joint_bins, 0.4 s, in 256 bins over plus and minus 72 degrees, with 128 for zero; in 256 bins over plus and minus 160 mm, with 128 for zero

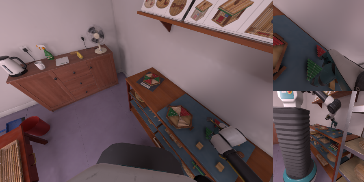R joints -28 51 108 8 -61 77, 326 -504 892, 1 0 -100, 67 -74 1, 51, tips 15 3 125, 15 92 127, 6 44 74, -10 40 66, -21 39 59. Torso joints 460. Base. Camera 66 3 1559, 65 8 -75, 12 -99 0

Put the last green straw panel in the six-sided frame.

127 129 128 128 127 130 142 129 129 129 129 128 128 127 128 128 128 128 128 128 128 128 128 128 128 128
